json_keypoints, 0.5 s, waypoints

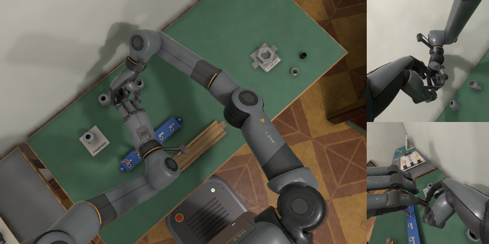R 598 -43 170, -70 31 -65, 53 83 -18, 6, tips 17 29 108, 25 58 109, 6 45 63, -13 42 57. L 561 -42 219, 69 9 -72, -71 28 -65, 47, tips 17 -15 124, 26 -79 125, 6 -79 125, -15 -79 121. Camera 317 -59 1057, 14 -11 -98, -62 -78 -1
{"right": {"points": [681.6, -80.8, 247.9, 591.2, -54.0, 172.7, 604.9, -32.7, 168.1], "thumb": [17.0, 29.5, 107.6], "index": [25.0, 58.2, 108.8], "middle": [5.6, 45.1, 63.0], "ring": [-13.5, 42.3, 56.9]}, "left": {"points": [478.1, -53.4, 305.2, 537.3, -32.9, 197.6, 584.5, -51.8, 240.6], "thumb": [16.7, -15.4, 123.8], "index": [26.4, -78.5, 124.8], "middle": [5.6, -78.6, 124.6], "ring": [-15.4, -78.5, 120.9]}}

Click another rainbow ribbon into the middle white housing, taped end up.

{"right": {"points": [681.5, -80.7, 248.0, 592.6, -51.6, 172.2, 603.2, -35.0, 168.7], "thumb": [17.9, 33.6, 105.4], "index": [24.9, 53.1, 106.1], "middle": [5.6, 45.1, 62.9], "ring": [-13.4, 42.8, 56.4]}, "left": {"points": [481.8, -51.4, 299.9, 549.3, -34.6, 199.7, 580.5, -47.6, 228.3], "thumb": [16.7, -28.3, 123.9], "index": [25.4, -66.6, 124.8], "middle": [5.6, -66.6, 124.7], "ring": [-14.4, -66.7, 120.9]}}
